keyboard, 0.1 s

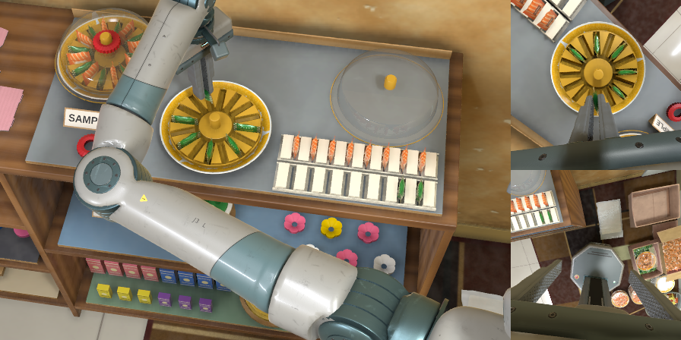R 427 1068 575, 0 100 0, 88 0 -47, 128. L -114 1282 940, 1 100 -1, -75 0 -66, 9. Base. Camera 2213, -1 86 51, 100 1 0

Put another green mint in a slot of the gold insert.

L> a1 x2
